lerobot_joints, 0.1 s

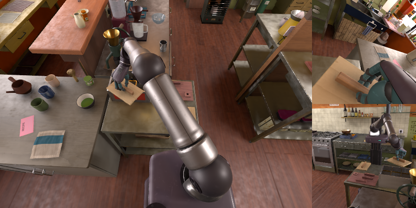R joints -33 67 -18 48 -132 -90 50, 535 344 186, -1 1 -100, -79 61 1, 12, tips 15 32 125, 24 58 126, 7 59 125, -10 43 56, -22 42 51. Torso joints 837. Camera 12 157 849, 53 0 -85, 1 -100 0
{"j1.pos": -33.4, "j2.pos": 67.0, "j3.pos": -17.7, "j4.pos": 48.0, "j5.pos": -131.6, "j6.pos": -89.9, "j7.pos": 50.2, "grip.pos": 12, "thumb_x.pos": 15.5, "thumb_y.pos": 32.1, "thumb_z.pos": 124.6, "index_x.pos": 24.3, "index_y.pos": 58.4, "index_z.pos": 126.1, "middle_x.pos": 6.7, "middle_y.pos": 59.2, "middle_z.pos": 125.0, "ring_x.pos": -10.0, "ring_y.pos": 42.8, "ring_z.pos": 55.7, "little_x.pos": -22.0, "little_y.pos": 42.0, "little_z.pos": 50.9, "t1.pos": 836.8}

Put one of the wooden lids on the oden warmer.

{"j1.pos": -30.9, "j2.pos": 66.1, "j3.pos": -18.8, "j4.pos": 50.3, "j5.pos": -127.7, "j6.pos": -85.0, "j7.pos": 55.6, "grip.pos": 0, "thumb_x.pos": 17.3, "thumb_y.pos": 46.9, "thumb_z.pos": 120.2, "index_x.pos": 22.7, "index_y.pos": 50.2, "index_z.pos": 122.9, "middle_x.pos": 6.1, "middle_y.pos": 52.8, "middle_z.pos": 122.2, "ring_x.pos": -10.3, "ring_y.pos": 42.3, "ring_z.pos": 55.8, "little_x.pos": -21.3, "little_y.pos": 41.2, "little_z.pos": 50.7, "t1.pos": 836.9}
